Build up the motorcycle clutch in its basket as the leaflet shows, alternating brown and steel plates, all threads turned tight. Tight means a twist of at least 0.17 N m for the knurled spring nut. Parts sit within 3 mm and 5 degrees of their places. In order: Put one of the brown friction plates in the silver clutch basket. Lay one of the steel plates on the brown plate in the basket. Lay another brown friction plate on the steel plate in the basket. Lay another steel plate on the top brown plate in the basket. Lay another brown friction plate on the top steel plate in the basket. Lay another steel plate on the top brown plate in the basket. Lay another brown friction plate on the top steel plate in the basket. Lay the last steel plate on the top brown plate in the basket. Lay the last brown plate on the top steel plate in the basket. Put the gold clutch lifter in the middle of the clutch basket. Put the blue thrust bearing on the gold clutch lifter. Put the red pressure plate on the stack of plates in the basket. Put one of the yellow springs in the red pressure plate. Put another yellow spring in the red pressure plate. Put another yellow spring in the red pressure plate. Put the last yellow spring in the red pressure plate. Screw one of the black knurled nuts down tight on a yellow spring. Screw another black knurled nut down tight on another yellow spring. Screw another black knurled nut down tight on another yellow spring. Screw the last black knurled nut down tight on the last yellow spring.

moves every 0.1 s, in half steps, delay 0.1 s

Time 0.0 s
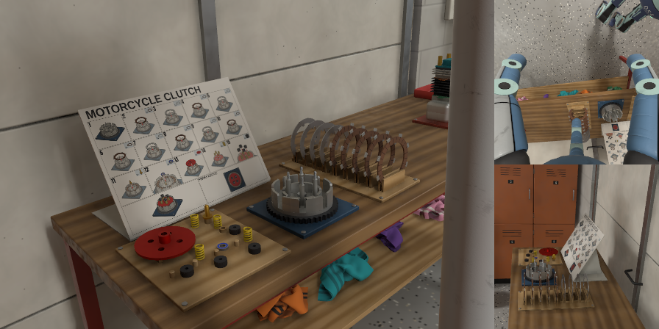C521 R640529423500600500400500497142t500418647i571541647m429541647e595458349

hold
B502499503
B508496513
B517492525
B526487537
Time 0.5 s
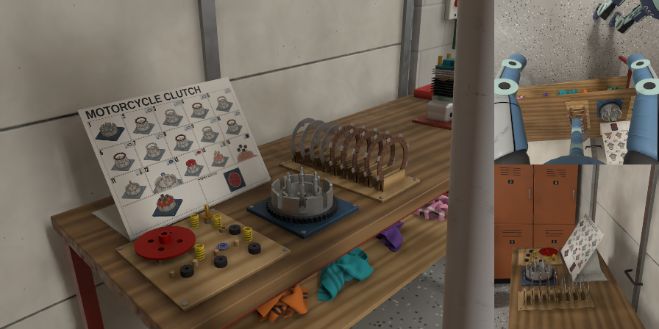C521 R639529426500600501400500494142t500418647i571541647m429541647e595459350

B534484548
B540482558
B545480565
B548478571
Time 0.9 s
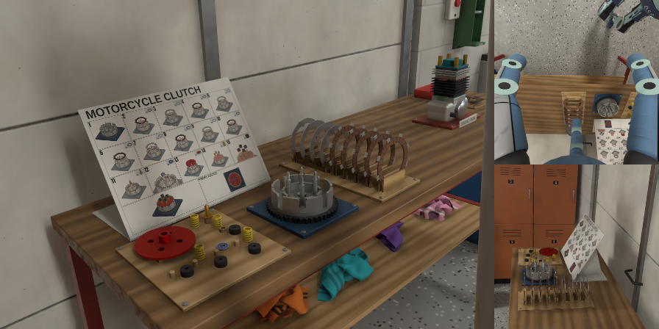C521 R631529449500600500402500479142t500418647i571541647m429541647e598458365

B551478575
B552478575
B552478574
B550478573
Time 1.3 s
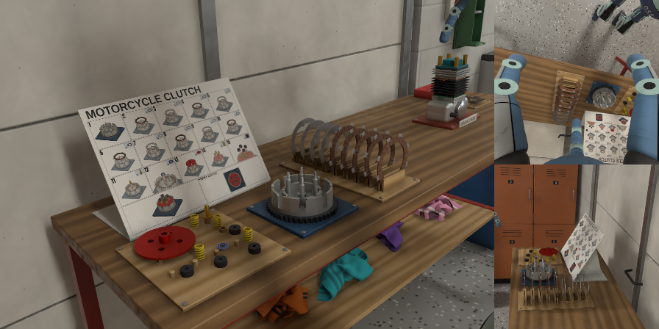C521 R612529478500600500410500457142t500418647i571541647m429541647e599458389

B546480567
B540482560
B534484551
B527487540
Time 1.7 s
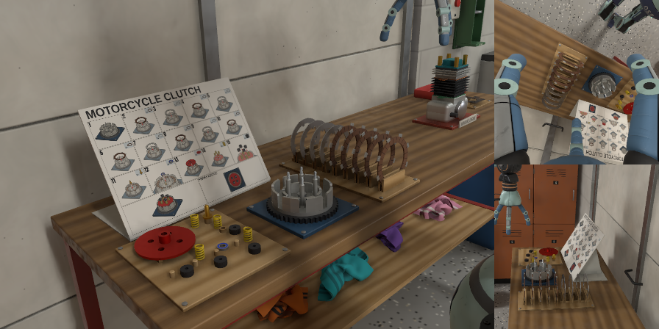C521 R590530500500600500420500440142t500418647i571541647m429541647e595458411

B519491528
B511495517
hold
hold
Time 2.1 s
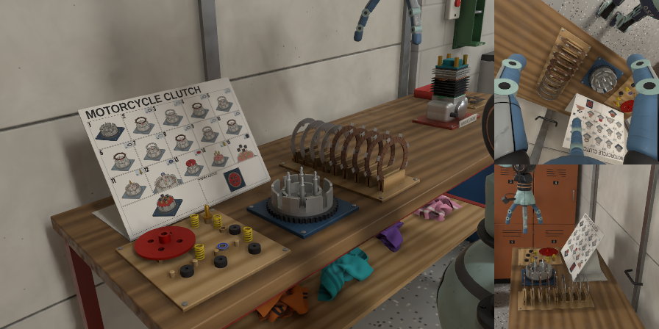C521 R580530507500600500425500434142t500418647i571541647m429541647e592458420

hold
hold
hold
hold
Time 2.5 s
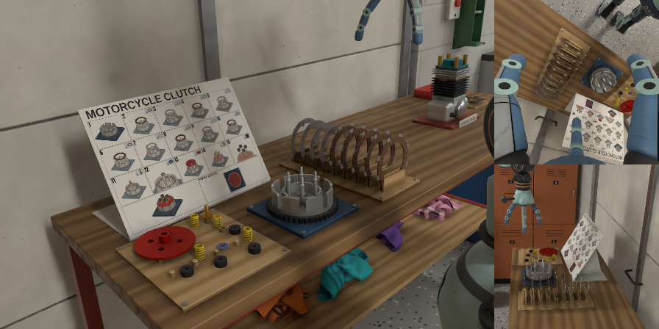C521 R580529507499600500425500434142t500418647i571541647m429541647e592459420

hold
R502510504496516502500t500503500i497498500m503498500
R501520508493534503500t500512500i490494500m510494500
R504528514490546507500i490494500m510494500
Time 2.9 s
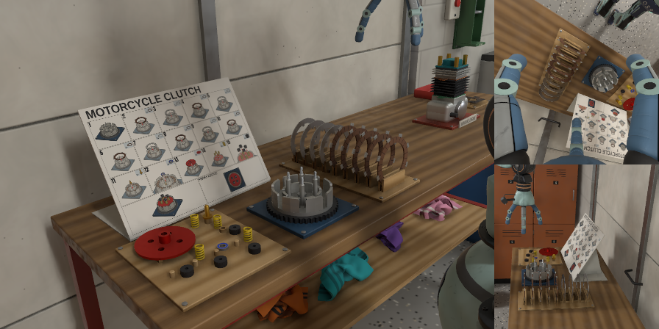C521 R580531507499600498419498441142t500420647i569540647m431540647e592459421

R504532514488554507500t500510499i491495499m509495499
R506534513485556506500t500507499i491495499m509495499
R504532514485556504500t500506500i490495500m510495500
R504532514486556504500t500505500i489494500m511494500
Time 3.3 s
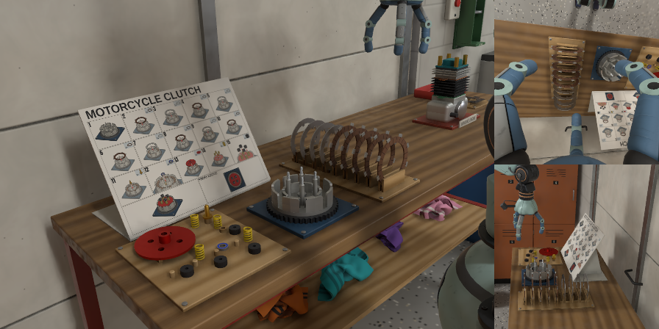C521 R581538510492599490403490478114t500434646i556532646m444532646e592461429

R506534513486556502500t500506500i489494500m511494500
R507534512484556503500t500507500i490494500m510494500
R508532514482556503500t500508500i490494500m510494500
R507532512481556502500t500509500i490494500m510494500
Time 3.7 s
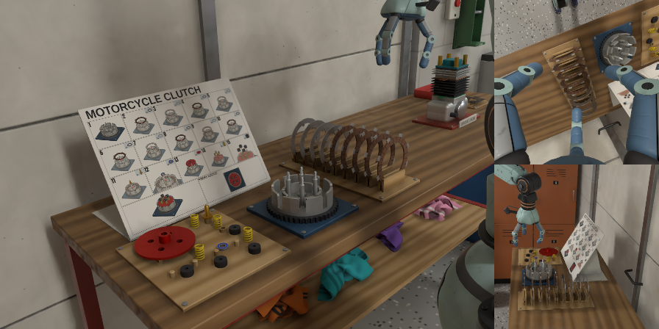C521 R582544512485598484402488517093t500440646i545526646m455526646e593464437

R506532513480556500500t500509500i490494500m510494500
R507532512480554500500t500509500i490494500m510494500
R507532512482552499500t500511500i490494500m510494500
R507526510484546498500t500512500i490494500m510494500
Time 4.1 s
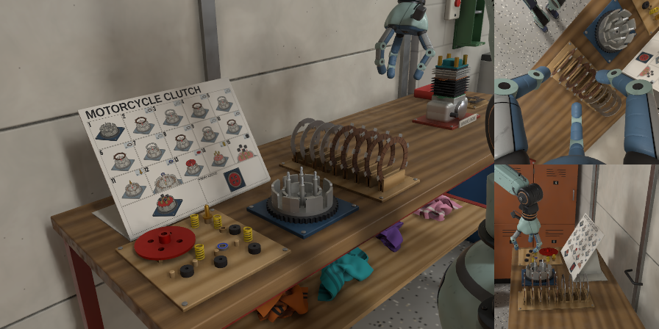C521 R583552515475594477421494561065t500452646i532519647m468519647e594467445

R507520506487534499500t500512500i490494500m510494500
R503510503494518501500t500512500i490494500m510494500
R501504502498506501500t500512500i495497500m505497500
R500500500t500512500i496498500m504498500
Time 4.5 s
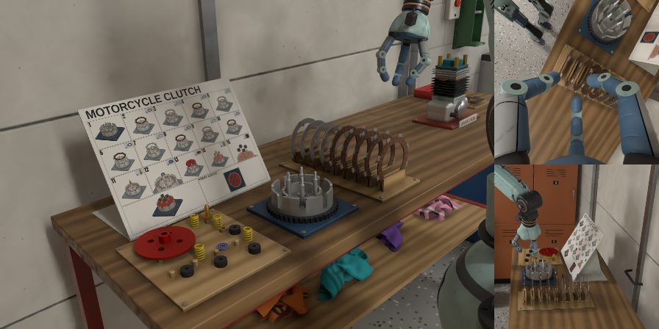C521 R584556516471592476436500577038t500467647i521512647m479512647e596469449

Rt500502499i495497498m505497498
Rt500502500i499499500m501499500
R500502500t500506498i493496497m507496497
Rt500518494i482489490m518489490e500486504
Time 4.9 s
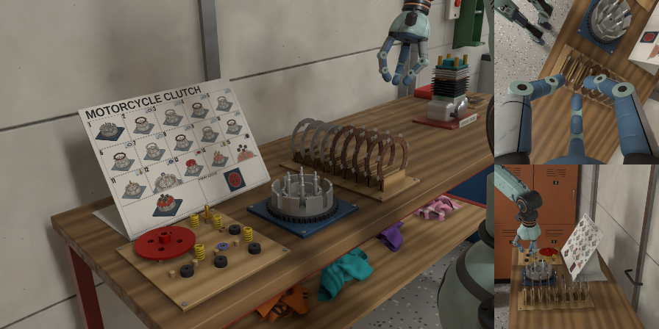C521 R584556516470592476436500577028t500474646i517510646m483510646e596469449

Rt500504501i502501501m499501501e501474508
Rt500504499i496498498m504498498e502470510
R498502501t500493503i511507505m489507505
Rt500496502e500490504
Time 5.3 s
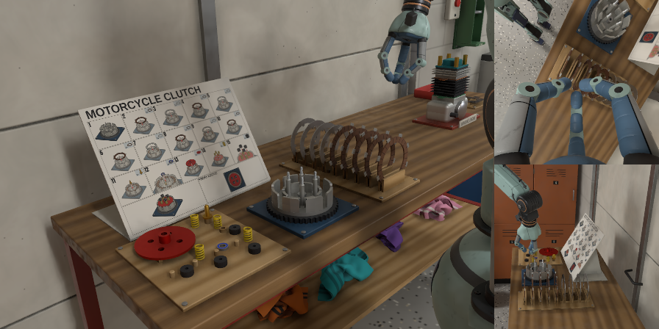C521 R584556516470592476436500577012t500483645i511506644m489506644e596465450

Rt500496502
R502498499
hold
hold
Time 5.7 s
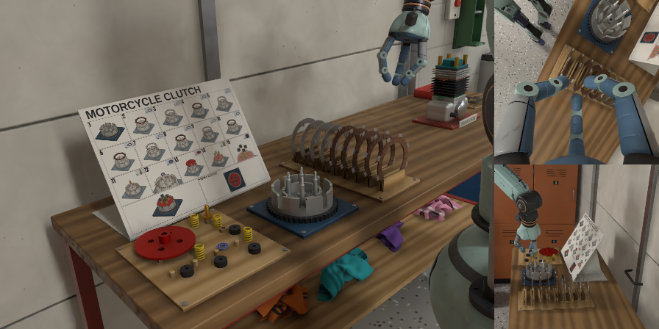C521 R584556516470592475436500577025t500479647i518510646m482510646e596464451

R506524498
R512554497
R516572497
R515578496
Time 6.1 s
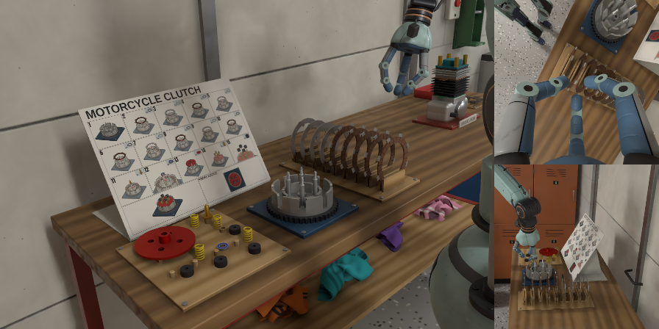C521 R586562516470592476436500577026t500479647i518510646m482510646e597465453

R513576494
R512568497
R508558499
R502546499
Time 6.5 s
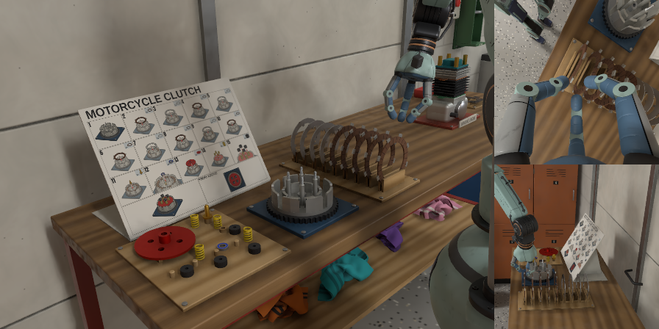C521 R589580515470592475436500577026t500479647i518510646m482510646e598470459

R500526500
hold
R500500500
hold
R499502498t500505500i496498500m504498500
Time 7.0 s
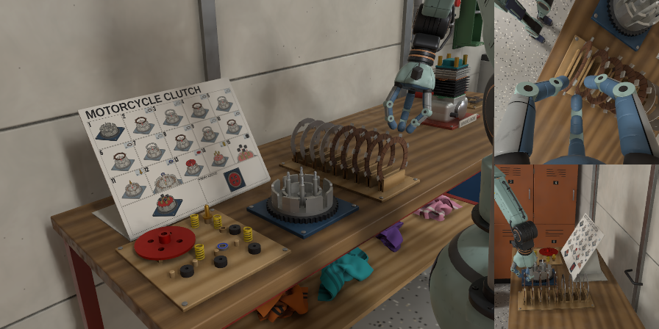C521 R589584515470592476436500577026t500479647i518510646m482510646e599472462

R496514495
R491524493t500505500
R491526493500498500500t500505500i496498500m504498500
R495522493t500505500i496498500m504498500
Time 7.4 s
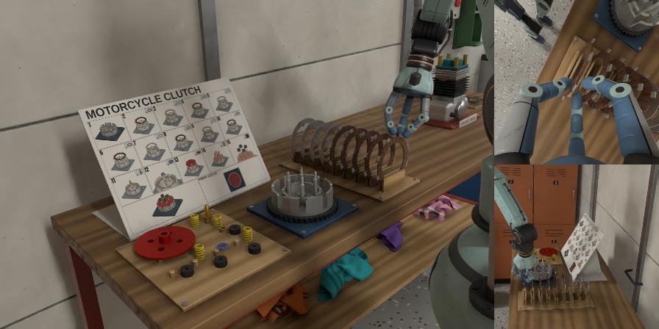C521 R588588514471592475436500577017t500484647i515509646m485509646e598473463

R498512496t500505500i496498500m504498500
Rt500505500i496497500m504497500
R500500500t500505500i496497500m504497500
Rt500500499i496497500m504497500
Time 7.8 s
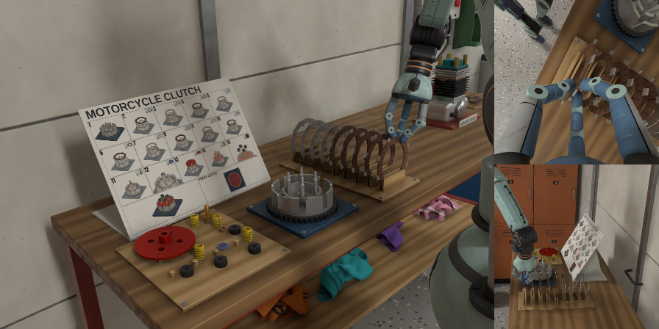C521 R587590513471592475435500576008t500489647i511507647m489507647e598474464

Ri495497500m499500500
Rt500499499i495496499
Rt500501499i498498499m502499499
Rt500508497i493495495m510494495
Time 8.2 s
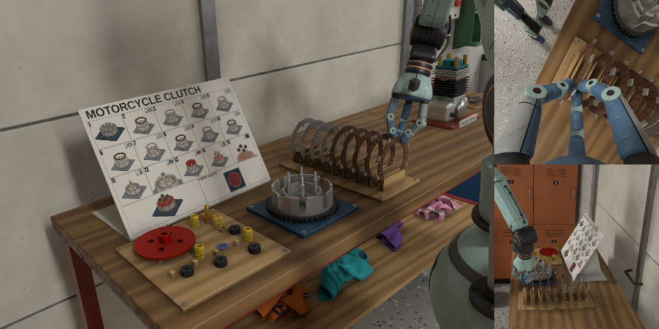C521 R587590513471592475435500576005t500488647i507505647m490506647e598474464

Rt500514493i487492490m516490490
Rt500517491i483489487m519489487
Rt500515492
Ri485489488
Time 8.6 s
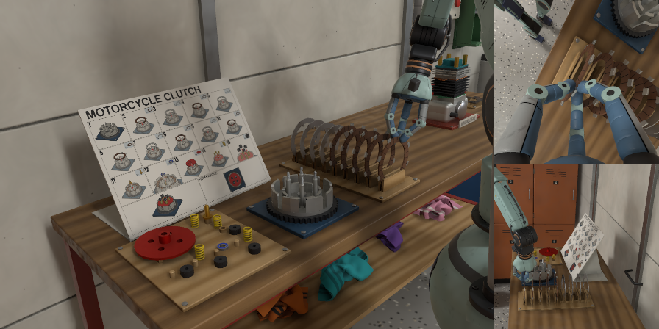C521 R587590513471592475435500576000t500490646i505504646m494504645e598474464

Ri483489487
hold
R500496500
R500474500
R501450497
R500432480
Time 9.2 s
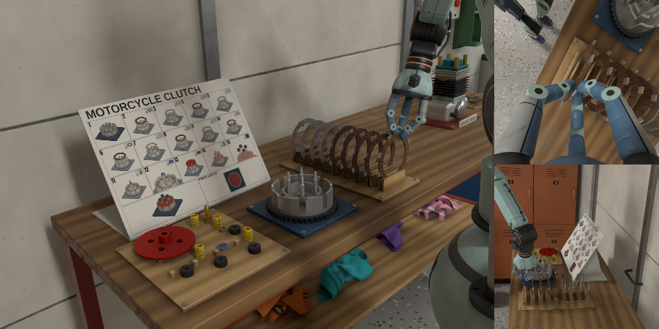C521 R587586513471592476435500576000t500490646i505504646m494504645e598473463

R498426460498502501500
R485436435492510506500
R470460419482522510500
R449480428470534515500
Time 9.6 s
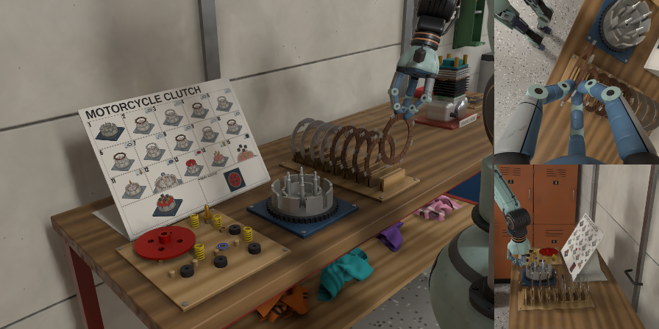C521 R585572502467591474440501580000t500490646i505504646m494504645e597464451

R432496444461544521500
R427504457458548523500
R430502463455548522500
R430500465452548521500
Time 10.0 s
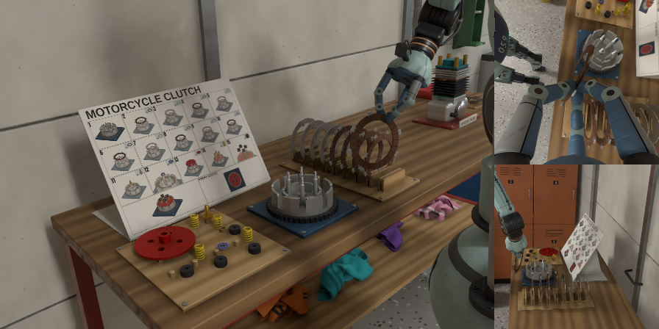C521 R573571491448578466463516592000t500490646i505504646m494504645e597463448

R435500471453548518500
R440502476451548517500
R444504481451546517500
R449510487452546514500
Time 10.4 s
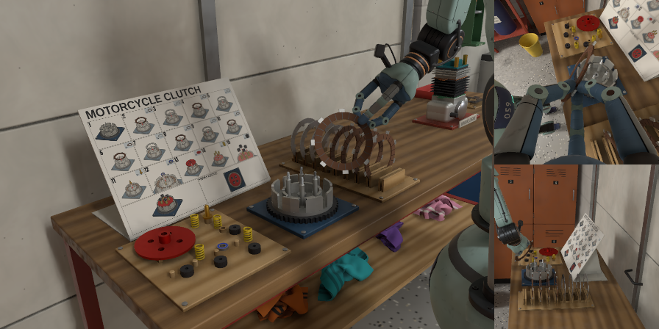C521 R558570484426557464493546589000t500490646i505504646m494504645e597465453

R453514492451546512500
R458520494449546513500
R464526498449544513500
R470532502448544511500
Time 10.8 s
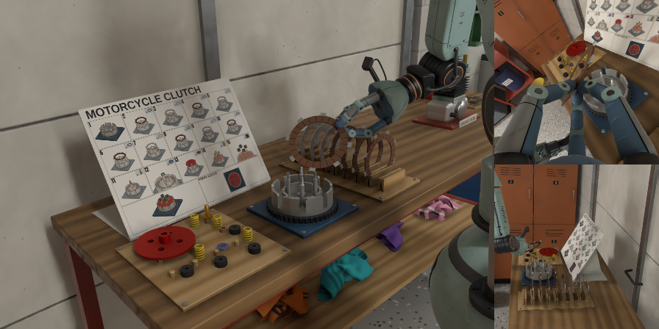C521 R547572482411538475514575565000t500490646i505504646m494504645e596470460

R474536505448544511500
R482540508450544511500
R487544510453540507500
R491540508459534507500
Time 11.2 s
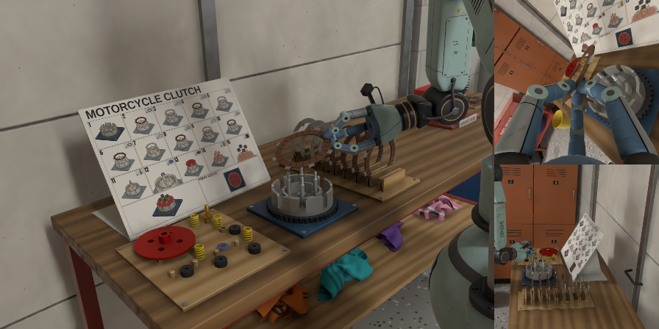C521 R541581484403523497522596519000t500490646i505504646m495504645e596479470

R493530505472526506500
R497516503486514502500
R500504500
hold
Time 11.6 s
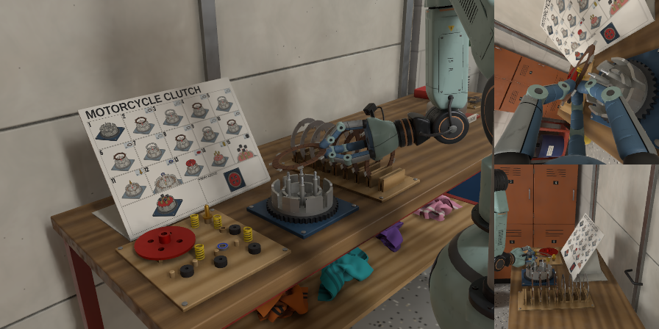C521 R539586486402520509520598498000t500490646i505504646m495504645e595487476

hold
R500524500498502501500
R503548501498504501500
R503560501498504501500
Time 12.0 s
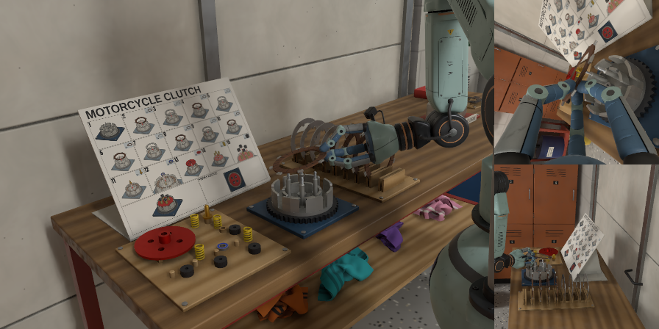C521 R540590486403520510520598497000t500490646i505504646m495504645e595488478

R502560499
R502550499
R502532499
R502516499
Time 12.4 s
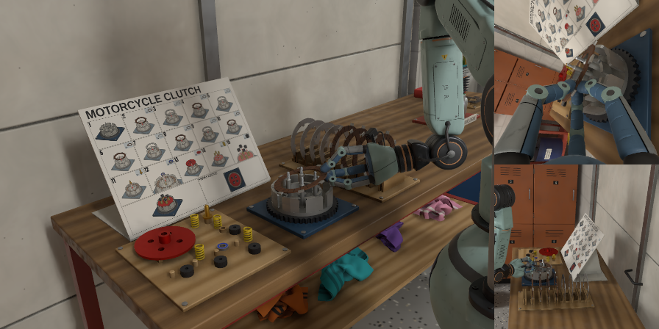C521 R540601486403520511520598496000t500490646i505504646m495504645e596501486

hold
R500500500
R500500500
Rt500511494i487492491m512492492
R502500499t500504498i495497497m504497497
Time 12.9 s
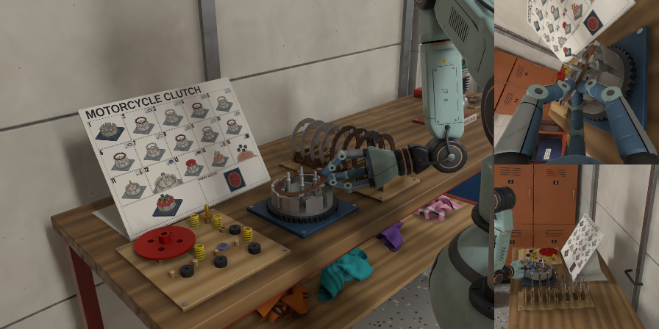C521 R540603486403520511520598496000t500490646i505504646m495504645e596503487

R504498500t500499500i501500500m499501500
R504498500t500497500i503501500m497502500
R506498499499500498500t500495500i504502500m496502500
R510496498499500492500t500489499i511505500m491505500
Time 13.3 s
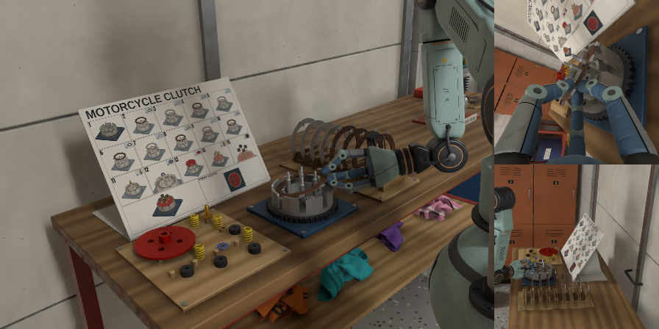C521 R541603486403520511520598496003t500488647i507505646m493505646e596503487

R511494495498500486500t500491500i511505500m491504501
R515494496499500477500t500495500i508504500
R518500497496500471500i504502501m496502501
R513508499497500467500
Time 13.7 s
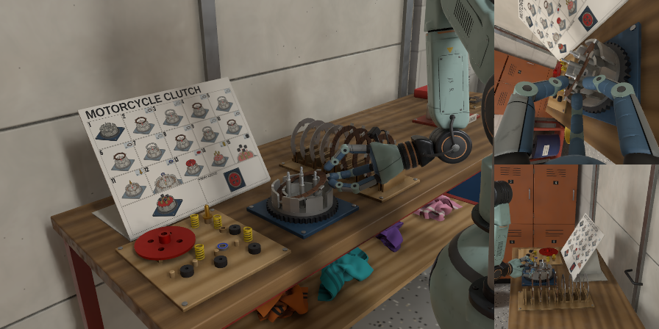C521 R543602485405528511528596495022t500479646i516509646m485509646e597496483

R506514499497500467500
R500516500498500475500m499500500
R498514501497500484500
R498508501498500490500
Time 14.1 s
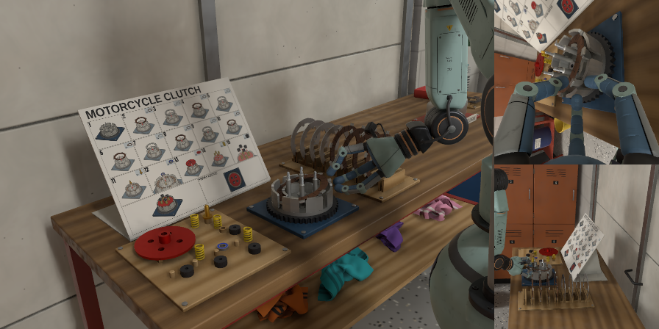C521 R546604485414549510549587493026t500479646i519511647m483511646e594486476

hold
hold
hold
R500474500503494501500
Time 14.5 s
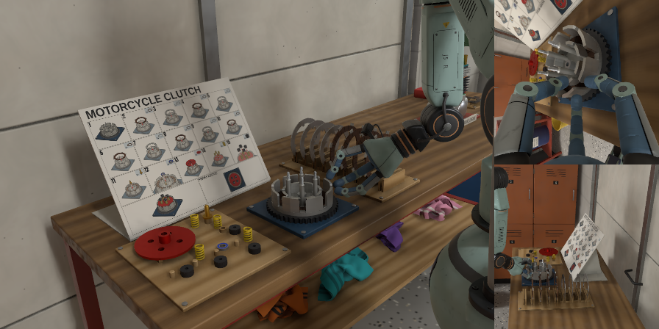C521 R545606485417555509554584492026t500479646i519511647m482510646e592485475

R498446501507486501500
R489438505517466499500
R479440507525446498500
R477446512529438496500
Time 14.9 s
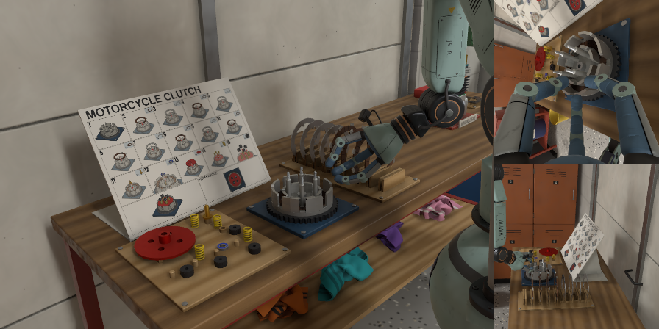C521 R545599485416554505554584500026t500479646i519511647m482510646e592477468

R480454515529436496500
R486458519530436494500
R492464521531436491500
R498470527531438491500
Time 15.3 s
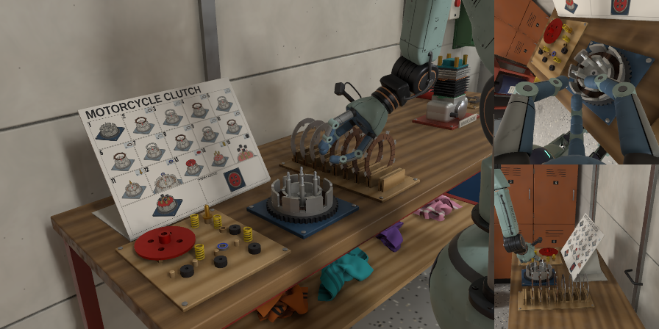C521 R540587487422559479547577543026t500479646i519511647m482510646e588472461

R503478533532440488500
R506484543533440486500
R509488551533440486500
R511492561534440483500
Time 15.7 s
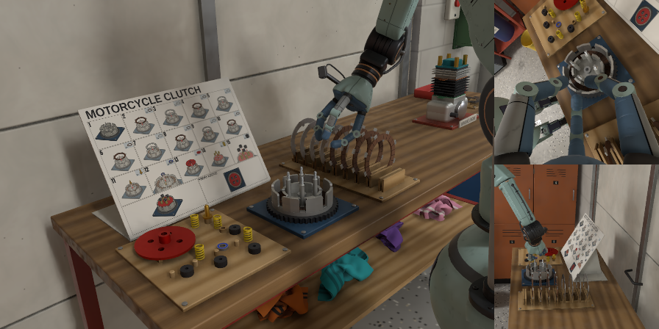C521 R541581494445574461520556580026t500479646i519511647m482510646e584471459

R512494569535442480500
R512496578537444480500
R509496587539446479500
R506492595540448476500
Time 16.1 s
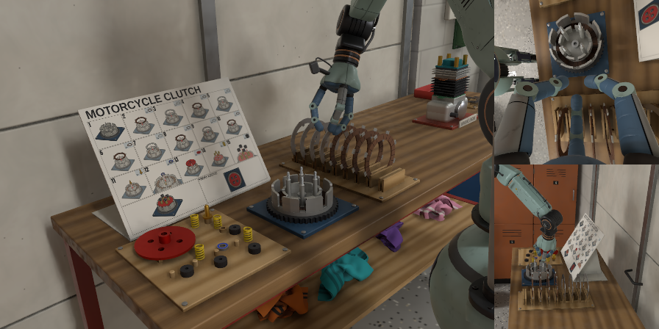C521 R545580509474590465486533594026t500479646i519511647m482510646e579474462

R504488601541448474500
R499480605543450473500
R494480607545454472500
R493500595539462474500
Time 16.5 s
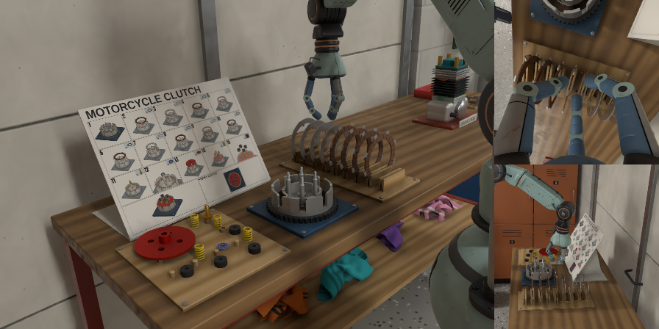C521 R546578529498599485457513589026t500479646i519511647m482510646e573479464

R493526570529472481500
R497544538518484490500
R499550513
R500534500
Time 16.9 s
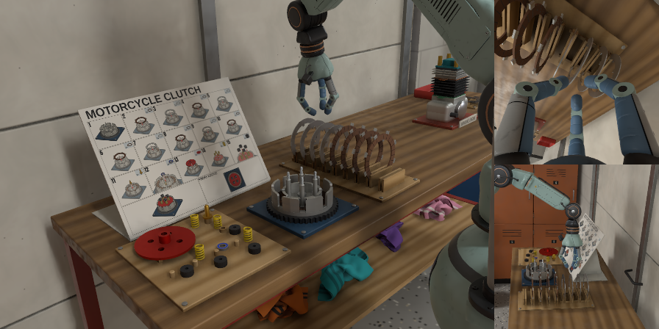C521 R545580548515598511436501577026t500479646i519511647m482510646e568484467

R501514497
hold
hold
R501512502t500505500i495497499m504498500
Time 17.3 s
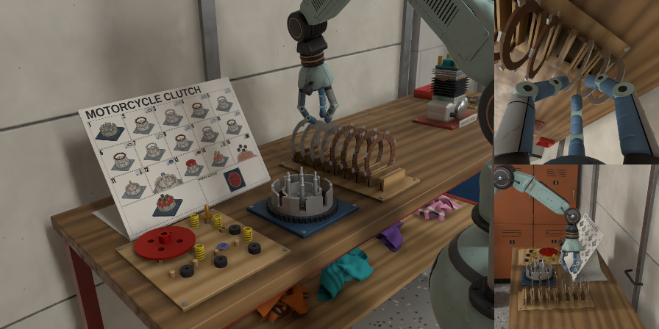C521 R545586548515598513436500577026t500479646i519511647m482510646e567485468

R501526502
R501528502i495497500m504498500
R502522499498500501500t500505500i496498500m504498500
R501512497i496498500m504498500
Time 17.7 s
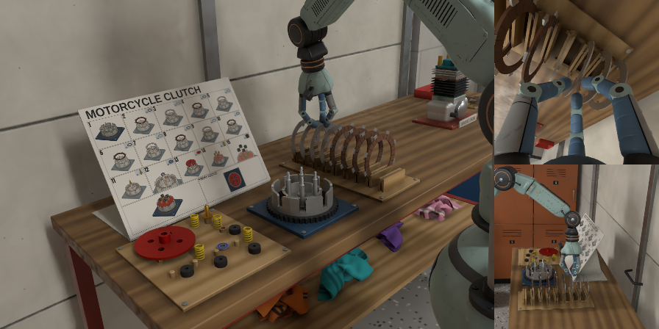C521 R546590549515598513436500577017t500483646i514508646m485509646e567487470

Rt500504500i496498500m504498500
R500500500t500505500i496498500m504497500
Ri496498500m504497500
Rt500505500i496497500m504497500
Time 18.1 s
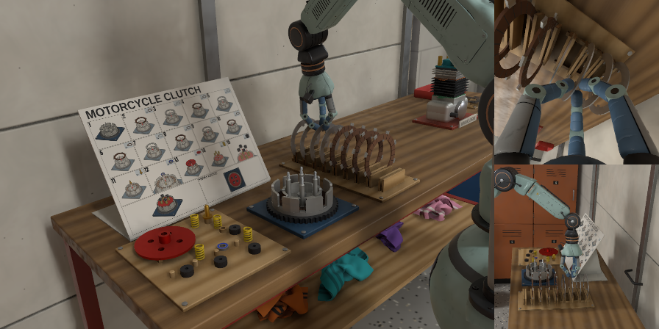C521 R546591548515598512436500577008t500488646i510506647m489506647e567488470

Rt500499500i495497500m500499500
Ri495497500
Rt500507496i493495495m508495495
Rt500514494i487492490m515492491
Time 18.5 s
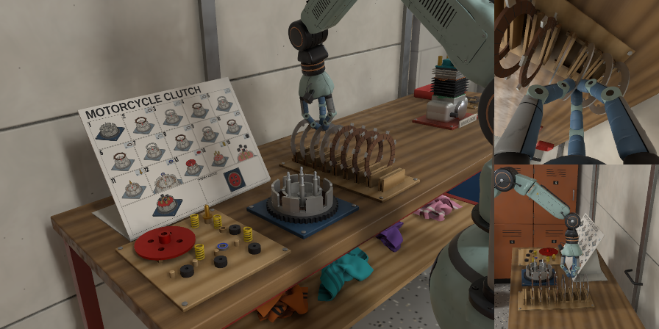C521 R546591548515598512436500577004t500488647i506504648m491505647e567488470

Rt500517491i483489486m520489487
hold
hold
R500472500t500515492
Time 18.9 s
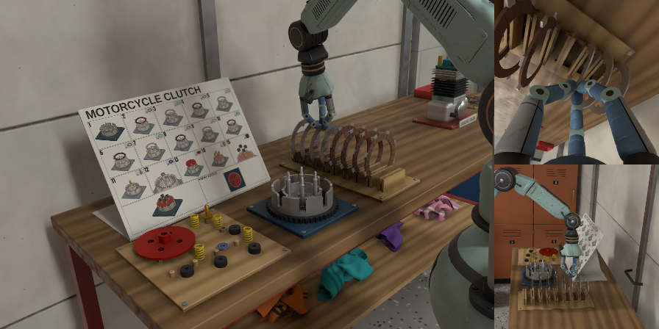C521 R546591548515598512436500577000t500491646i505504646m494504646e567488470

R497442499
R486420487
R468412472
R449408457
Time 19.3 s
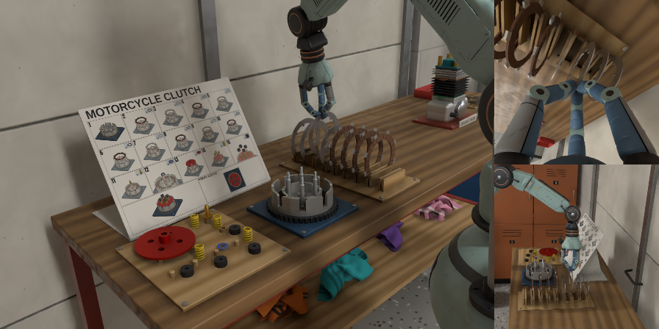C521 R544581547515598512436500577000t500491646i505504646m494504646e568483467

R439414444
R439424430493506503500
R450442419483512505500
R482486408466522512500
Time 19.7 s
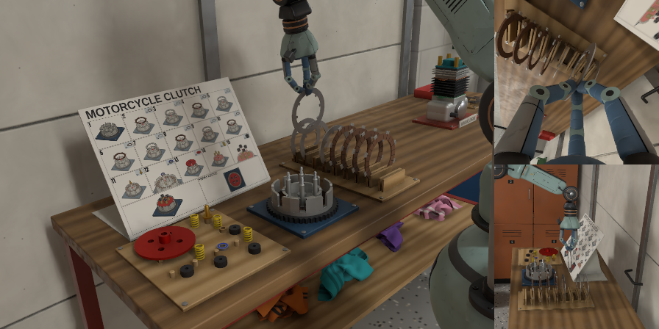C521 R532562535514598511437500578000t500491646i505504646m494504646e566475456

R514528400452534516500
R526542399445542519500
R526538399444546522500
R520528404446548521500
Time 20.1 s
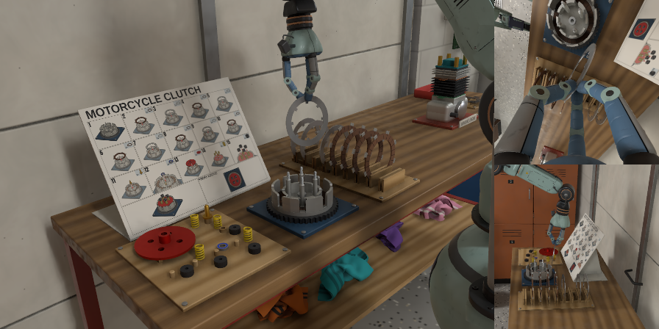C521 R532564513502598479455520587000t500491646i505504646m494504646e569472454

R514522411448550520500
R507516421450552521500
R502512429452554521500
R500510439454556520500
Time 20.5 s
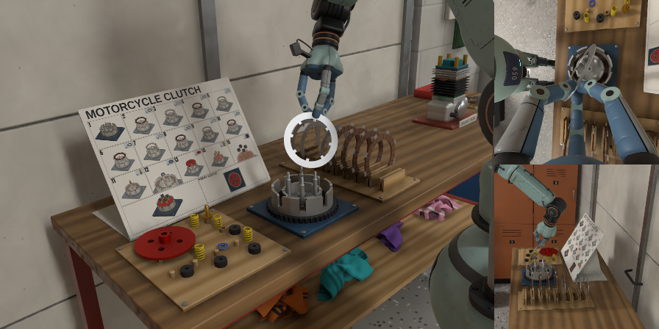C521 R534568495478584451479545587000t500491646i505504646m494504646e576470455

R498510451456556519500
R499512461458558518500
R499514472460560517500
R502520484461562515500
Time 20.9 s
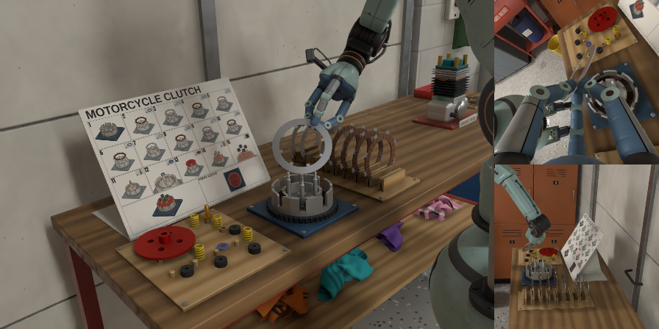C521 R533569482444560443504571571000t500491646i505504646m494504646e582470457

R506524493464562513500
R512530502466562512500
R517536508467562510500
R523544514468564507500
